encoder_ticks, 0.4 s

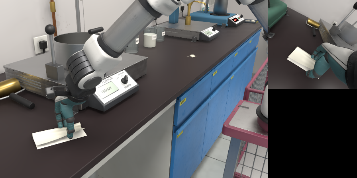R joints 24 44 -31 100 -27 26 96, 654 -623 866, 7 -1 -100, -43 -90 -2, 51, tips 15 14 124, 21 80 125, 4 80 125, -12 81 122. Camera 1109 -95 1289, -76 -50 -41, -55 83 1
2319,2547,1700,3191,1736,2349,3140,51,15,14,124,21,80,125,4,80,125,-12,81,122

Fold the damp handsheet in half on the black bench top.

2378,2530,1755,3175,1765,2367,3086,44,15,20,124,21,78,125,4,78,125,-12,75,122
